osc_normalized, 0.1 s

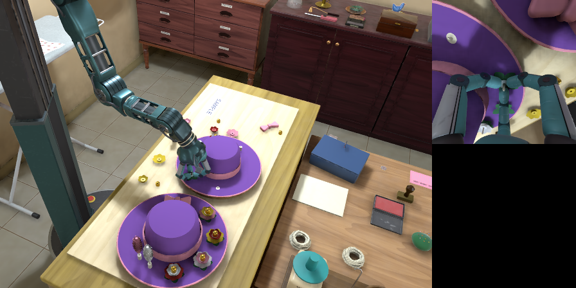R 431 -290 42, 0 0 -100, -93 36 0, 12, tips 0 -14 136, 12 7 137, -12 7 137. Base. Camera 351 -1162 1001, 13 72 -68, 99 -13 5

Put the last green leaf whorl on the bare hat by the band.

[-0.002, 0.003, -0.002, 0.000, 0.000, 0.000, 1.00, 0.000, 0.000, 0.000, 0.000, 0.000, 0.000, 0.000, 0.000, 0.000, 0.000, 0.000, 0.000]
